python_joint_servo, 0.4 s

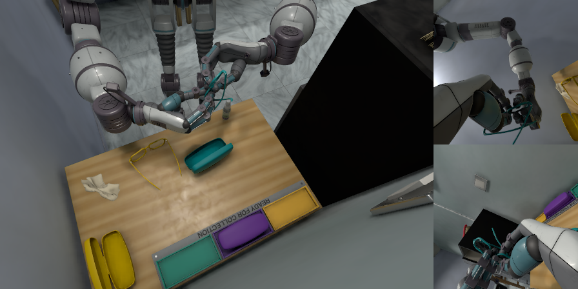R joints 19 19 -21 94 108 -64 18, 528 42 237, -52 84 11, 83 54 -13, 2, tips 21 44 153, 34 67 154, 9 66 155. L joints 2 33 -14 120 116 -42 -155, 515 60 273, 83 -56 -6, 53 81 -25, 0, tips 22 -47 153, 33 -67 154, 10 -67 154. Torso joints 562. Base. Camera 908 -6 743, -42 10 -90, 11 99 6
right.servo_j([0.333, 0.330, -0.362, 1.648, 1.889, -1.120, 0.316])
right.gripper.move(0.002)
right.move_thumb(0.021, 0.044, 0.153)
right.move_index(0.034, 0.067, 0.154)
right.move_middle(0.009, 0.066, 0.155)
left.servo_j([0.034, 0.579, -0.246, 2.092, 2.032, -0.741, -2.709])
left.gripper.move(0.000)
left.move_thumb(0.022, -0.047, 0.153)
left.move_index(0.033, -0.067, 0.154)
left.move_middle(0.010, -0.067, 0.154)
torso.move(0.562)
base.move(0.000, 0.000, 0.000)

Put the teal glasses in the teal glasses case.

right.servo_j([0.349, 0.335, -0.350, 1.614, 1.907, -1.143, 0.300])
right.gripper.move(0.010)
right.move_thumb(0.021, 0.040, 0.153)
right.move_index(0.034, 0.072, 0.155)
right.move_middle(0.009, 0.071, 0.155)
left.move_thumb(0.024, -0.068, 0.145)
left.move_index(0.031, -0.058, 0.150)
left.move_middle(0.008, -0.056, 0.149)
